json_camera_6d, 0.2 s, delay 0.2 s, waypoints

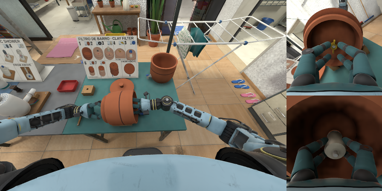R -92 66 540, -99 10 9, 13 54 83, 31, tips 19 -21 129, 19 26 131, -19 27 130, -19 -22 130. L -218 79 552, 100 -7 0, 7 99 12, 15, tips 18 16 131, 19 -15 131, -19 -16 131, -19 16 131. Base. Camera 589, 0 -55 -83
{"right": {"position": [-0.092, 0.066, 0.540], "rotation": [-0.037, -0.834, 0.551, 0.130, 0.542, 0.830], "gripper": 0.031, "thumb": [0.019, -0.021, 0.129], "index": [0.019, 0.026, 0.131], "middle": [-0.019, 0.027, 0.130], "ring": [-0.019, -0.022, 0.130]}, "left": {"position": [-0.218, 0.079, 0.552], "rotation": [0.007, 0.117, -0.993, 0.074, 0.990, 0.118], "gripper": 0.015, "thumb": [0.018, 0.016, 0.131], "index": [0.019, -0.015, 0.131], "middle": [-0.019, -0.016, 0.131], "ring": [-0.019, 0.016, 0.131]}, "base": [0.000, 0.000, 0.000]}

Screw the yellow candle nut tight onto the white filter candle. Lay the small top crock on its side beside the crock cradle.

{"right": {"position": [-0.093, 0.066, 0.539], "rotation": [-0.044, -0.832, 0.553, 0.140, 0.543, 0.828], "gripper": 0.017, "thumb": [0.018, 0.001, 0.119], "index": [0.019, -0.015, 0.110], "middle": [-0.019, -0.013, 0.111], "ring": [-0.019, 0.015, 0.110]}, "left": {"position": [-0.223, 0.067, 0.559], "rotation": [0.120, -0.039, -0.992, 0.046, 0.998, -0.033], "gripper": 0.006, "thumb": [0.018, 0.012, 0.131], "index": [0.019, -0.009, 0.131], "middle": [-0.019, -0.010, 0.131], "ring": [-0.019, 0.011, 0.131]}, "base": [0.001, 0.000, 0.000]}
